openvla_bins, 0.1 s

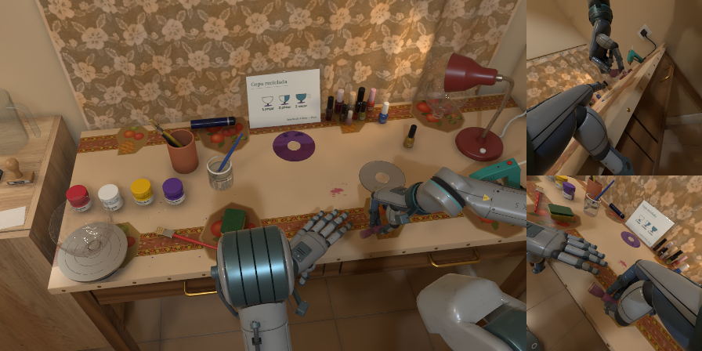R 259 113 993, -8 75 66, -47 -61 64, 8, tips 15 34 122, 24 58 122, 6 56 122, -8 28 65, -17 31 57. L 145 184 1034, 41 23 88, -58 81 6, 93, tips 15 37 105, 26 -136 97, 4 -150 97, -17 -141 93, -38 -121 81. Camera 1654, -2 -65 -76

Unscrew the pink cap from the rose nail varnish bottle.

127 129 127 119 131 138 0 128 128 128 128 128 128 128 128 128 128 128 128 128 128 128 128 128 128 128 128 128 255 128 128 128 128 128 128 128 128 128 128 128 128 128 128 128
